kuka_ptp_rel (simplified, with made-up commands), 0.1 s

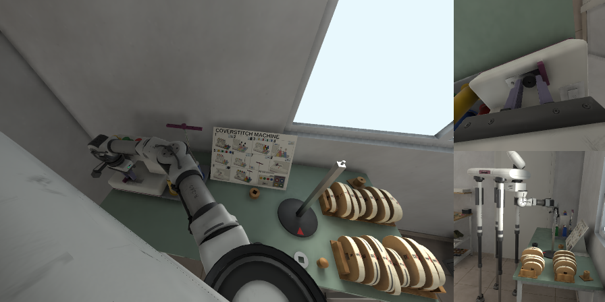R joints -53 87 -101 50 -88 80 -87, 393 663 856, 5 1 -100, -19 98 0, 28. Torso joints 687. Base. Head 29 46. Camera 241 39 1480, 61 33 -72, 48 -88 0

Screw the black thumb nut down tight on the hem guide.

PTP_REL {A1 -0.06, A2 0.09, A3 -0.20, A4 0.12, A5 -0.08, A6 -0.02, A7 11.48}
GRIP(21.2)
